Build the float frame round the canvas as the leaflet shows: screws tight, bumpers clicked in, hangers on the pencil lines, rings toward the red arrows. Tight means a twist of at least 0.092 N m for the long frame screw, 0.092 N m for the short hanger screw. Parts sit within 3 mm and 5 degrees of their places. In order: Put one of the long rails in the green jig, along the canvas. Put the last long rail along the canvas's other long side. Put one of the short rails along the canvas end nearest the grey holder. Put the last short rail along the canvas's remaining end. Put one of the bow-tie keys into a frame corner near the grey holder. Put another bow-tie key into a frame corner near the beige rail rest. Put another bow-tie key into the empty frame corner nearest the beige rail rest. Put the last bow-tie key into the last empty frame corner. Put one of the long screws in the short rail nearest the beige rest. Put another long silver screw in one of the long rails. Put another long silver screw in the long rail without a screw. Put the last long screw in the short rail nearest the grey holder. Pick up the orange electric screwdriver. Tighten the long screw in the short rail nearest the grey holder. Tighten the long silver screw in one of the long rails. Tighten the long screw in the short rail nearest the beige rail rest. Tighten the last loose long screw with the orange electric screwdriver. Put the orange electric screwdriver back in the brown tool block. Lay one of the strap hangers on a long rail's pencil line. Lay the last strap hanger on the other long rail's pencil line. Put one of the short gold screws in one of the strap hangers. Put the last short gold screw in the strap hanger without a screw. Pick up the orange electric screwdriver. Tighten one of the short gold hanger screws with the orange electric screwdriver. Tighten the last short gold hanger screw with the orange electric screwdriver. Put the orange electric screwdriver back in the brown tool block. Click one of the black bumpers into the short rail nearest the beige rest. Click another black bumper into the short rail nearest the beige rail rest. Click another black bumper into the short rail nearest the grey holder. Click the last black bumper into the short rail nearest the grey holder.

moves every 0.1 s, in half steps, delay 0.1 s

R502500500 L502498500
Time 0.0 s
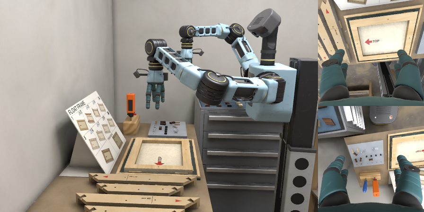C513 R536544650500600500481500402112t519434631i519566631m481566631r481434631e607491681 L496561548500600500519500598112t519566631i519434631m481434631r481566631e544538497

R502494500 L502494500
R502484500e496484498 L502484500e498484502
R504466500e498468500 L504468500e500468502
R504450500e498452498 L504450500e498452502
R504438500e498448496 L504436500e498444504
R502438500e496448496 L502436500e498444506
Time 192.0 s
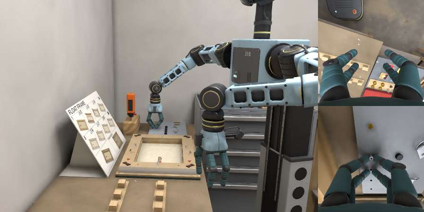C513 R495620661500600500600500494006t519490631i519512631m481509631r481490630e558520664 L533590441500600500523500403059t518538631i519462631m481462631r481538631e605522415

hold
hold
R502492500
R502488500
R502486500
R502488500
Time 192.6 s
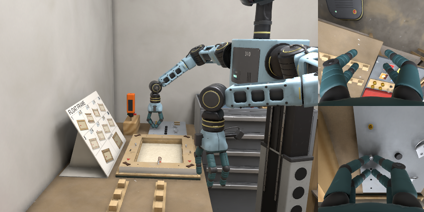C513 R495619661500600500600500494005t519490631i519512631m481508630r481492630e558520664 L533590441500600500523500403059t518538631i519462631m481462631r481538631e605522415

R502490500
R502494500
hold
hold
hold
hold
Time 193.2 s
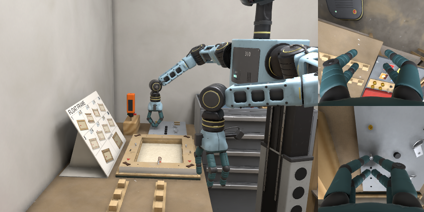C513 R495617661500600500600500494005t519490631i519512631m481508630r481492630e559519664 L533590441500600500523500403059t518538631i519462631m481462631r481538631e605522415

hold
R502478498
R504458490
R508444462
R514446427
R519462393
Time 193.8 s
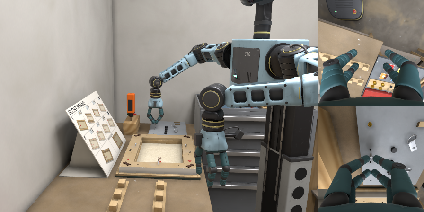C513 R496610655499600500600501493005t519490631i519512631m481508630r481492630e562516665 L533590441500600500523500403059t518538631i519462631m481462631r481538631e605522415

R520480371
R521492361
R521498359
R523498359
R523498361
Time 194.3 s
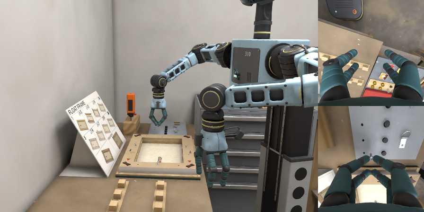C513 R500607627500600501600501493005t519490631i519512631m481508630r481492630e558518664 L533590441500600500523500403059t518538631i519462631m481462631r481538631e604522415

R523498363e443534477
R520500373e436532469
R515506403
R511510441
R507510474
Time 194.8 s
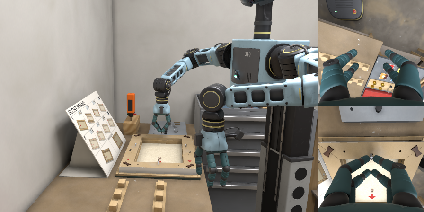C513 R503608603500600501600500493005t519490631i519512631m481508630r481492630e548524660 L533590441500600500523500403059t518538631i519462631m481462631r481538631e605522415

hold
R502500500498498500500
hold
hold
hold
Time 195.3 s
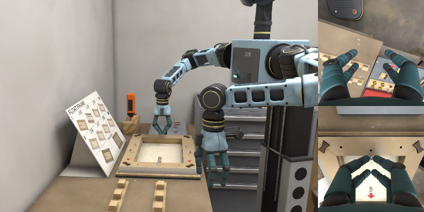C513 R504609601500600500600500494005t519490631i519512631m481508630r481492630e546525658 L533590441500600500523500403059t518538631i519462631m481462631r481538631e605522415

hold
hold
R502500502
hold
R502500502
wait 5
R500504506502500494500
R500508510504500490500
R500512510504500490500
R500512506502500492500
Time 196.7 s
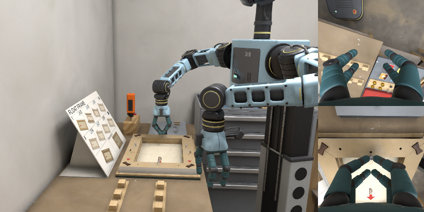C513 R504610602504600501600496494005t519490631i519512631m481508630r481492630e545525658 L534590441500600500523500403059t518538631i519462631m481462631r481538631e605522415

R502514502
R502516500
R502516500
R502516500
R502512502
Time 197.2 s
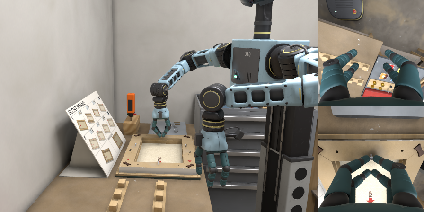C513 R504613603506600501600494494005t519490631i519512631m481508630r481492630e544527657 L534590441500600500523500403059t518538631i519462631m481462631r481538631e605522415

hold
hold
hold
Rt500501500
Ri500499500
Rt500499500i500501500m500501500r500499500
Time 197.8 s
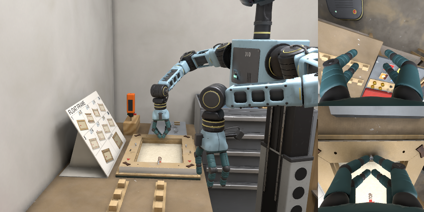C513 R504614603506600501600494494006t519490631i519512631m481508630r481492630e544527657 L534590441500600500523500403059t518538631i519462631m481462631r481538631e605522415

Rt500497500i500504500m500504500r500496500
R502500500t500495500i500505500m500506500r500495500
Rt500495500r500495500
Ri500501500m500504501r500496501
hold
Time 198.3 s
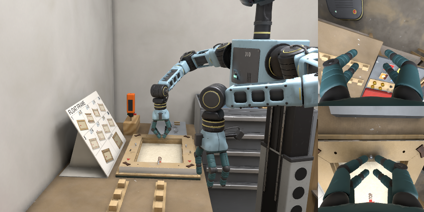C513 R504614603506600501600494494016t519485631i519517631m481513630r481487630e544527657 L533590441500600500523500403059t518538631i519462631m481462631r481538631e605522415

Rm500502501r500498501
hold
hold
Rm500501500r500499500
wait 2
R502478500498500504500t500489500i500511500m500511500r500489500
R500454504498500508500t500477500i500523500m500523500r500477500
R489424519498500510500t500477500i500523500m500523500r500477500
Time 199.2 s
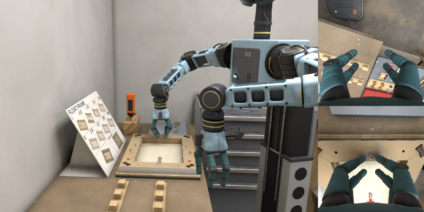C513 R503611603504600500600496494035t519473632i519525632m481525632r481475632e545526658 L533590441500600500523500403059t518538631i519462631m481462631r481538631e605522415

R474408537498500510500
R455402560
R442402577
R434404587500502500500
R430406590r500499500
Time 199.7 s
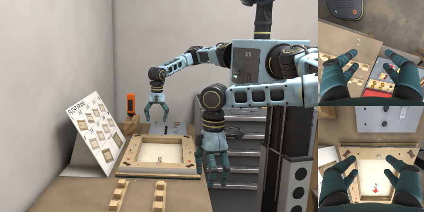C513 R495593613499600500600501494065t519459632i519540631m481540631r481460631e551520662 L534590441500600500523500403059t518538631i519462631m481462631r481538631e605522415

R430406590
R430406590
R432406589
R432410589
R430426590
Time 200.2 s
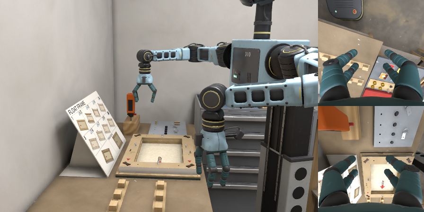C513 R479571635500600499600500494066t519459632i519541631m481540631r481459631e551517661 L533590441500600500523500403059t518538631i519462631m481462631r481538631e605522415

R430446590
R430470588
R436488583e449498470
R449498567
R464502548
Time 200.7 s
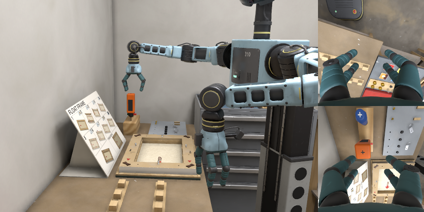C513 R465564651501600498600499494066t519459632i519541631m481540631r481459631e542518657 L533590441500600500523500403059t518538631i519462631m481462631r481538631e605522415

R481500527
hold
hold
hold
hold
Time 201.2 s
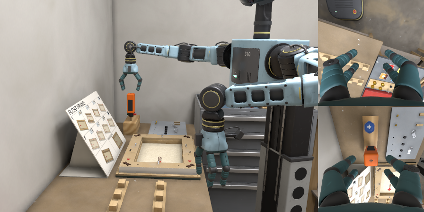C513 R462564656500600500600500493066t519459632i519541631m481540631r481459631e538517654 L534590441500600500523500403059t518538631i519462631m481462631r481538631e605522415

hold
R502500498
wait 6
R504520498
R504546496500500502500
R502576496
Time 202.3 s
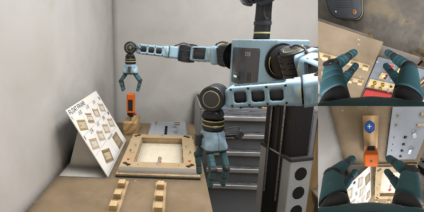C513 R461566656500600500600500493066t519459632i519541631m481540631r481459631e538517654 L533590441500600500523500403059t518538631i519462631m481462631r481538631e605522415

R502596498
R502604500
R502602500
R502576500
R502548500
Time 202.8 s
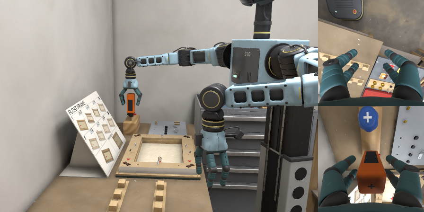C513 R461587656500600500600500493066t519459632i519541631m481540631r481459631e538522654 L533590441500600500523500403059t518538631i519462631m481462631r481538631e605522415

hold
R502506500
hold
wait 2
Rt500504500i500495500m500495500r500505500
Ri500500499
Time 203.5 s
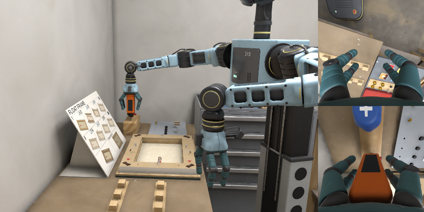C513 R461591656499600500600501493066t519459632i519541631m481540631r481459631e537524653 L533590441500600500523500403059t518538631i519462631m481462631r481538631e605522415

Rt500504500i500501500r500499500
Rt500504500m500495500r500497500
Rt500504500m500495500
Rt500505500m500495500
Rt500505500m500495500
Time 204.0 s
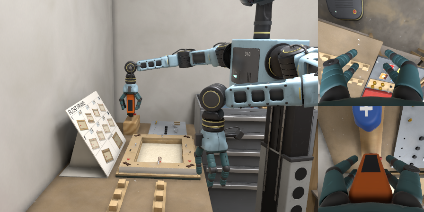C513 R461591656499600500600501493060t519465632i519541631m481534631r481460631e538524653 L533590441500600500523500403059t518538631i519462631m481462631r481538631e605522415

Rt500505500m500495500
Rt500501500i500499500m500498500r500501500
Rt500505498i500489499m500492498r500511499
Rt500506498i500488499m500491498r500513499
Rt500506499m500491498
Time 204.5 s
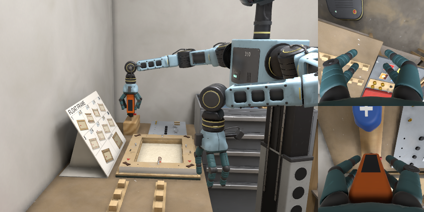C513 R461591656499600500600501493048t519472631i519536631m481527631r481464631e538524653 L533590441500600500523500403059t518538631i519462631m481462631r481538631e605522415

Rt500507499i500493499m500488497r500507499
Rt500508499m500487497
Ri500496499m500485496
Rt500509498i500495499m500484496r500504499
R504488500i500494499m500483495r500506499
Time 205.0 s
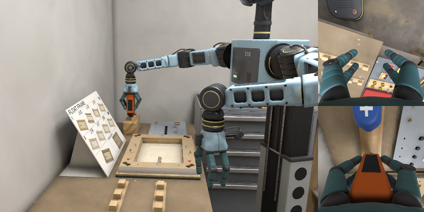C513 R461591656499600500600501494038t519474631i519529630m481526631r481472630e537524653 L533590441500600500523500403059t518538631i519462631m481462631r481538631e605522415

R504470500t500510497i500493499m500482495r500507499
R502444500t500511497i500492499m500481494r500508499
R502422498t500512496i500491498m500480493r500509498
R506406496t499513497i500489498m500479493r500510498
R510400492t499513496i500488497m500478492r500511497
